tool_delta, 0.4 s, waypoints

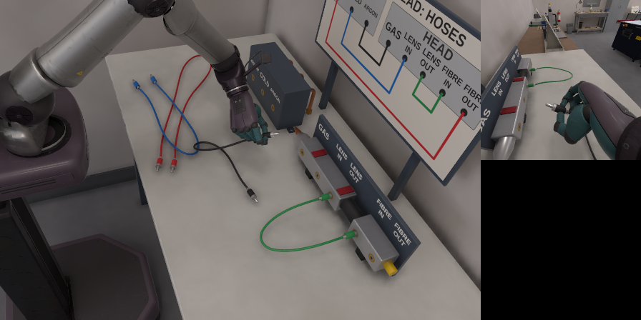R 135 745 761, 60 80 -6, -10 0 -99, 3, tips 17 34 106, 18 58 108, 7 45 63, -10 43 55, -22 42 51. Base. Camera 874, 6 74 67, 100 -9 0

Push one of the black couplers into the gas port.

R486498567517478473497t503518490i504483489m500500500r500500500l500500500 B500500500
